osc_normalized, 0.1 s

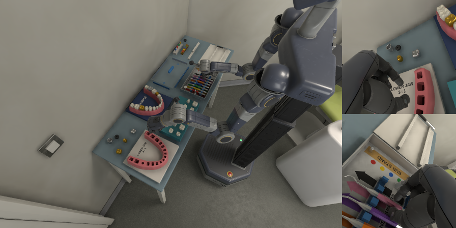R 417 -195 31, -1 0 -100, -2 -100 0, 5, tips 15 32 124, 16 60 126, 7 44 65, -10 42 58, -21 40 53. L 475 416 174, 0 0 -100, -97 -26 0, 8, tips 15 -31 124, 15 -63 125, 6 -44 75, -10 -40 66, -21 -39 60. Base. Camera 201 781 1025, 25 -48 -84, -89 -46 0

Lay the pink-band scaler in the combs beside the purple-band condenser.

[0.004, -0.001, 0.043, 0.000, 0.000, 0.000, 0.87, 0.000, 0.009, 0.006, -0.006, 0.011, 0.000, 0.001, 0.000, 0.010, 0.001, -0.001, 0.015, -0.001, -0.001, 0.015, 0.000, 0.000, 0.000, 0.000, 0.000, 0.000, 0.83, 0.000, 0.000, 0.000, 0.000, 0.000, 0.000, 0.000, 0.000, 0.000, 0.000, 0.000, 0.000, 0.000, 0.000, 0.000, 0.000, 0.000, 0.000]
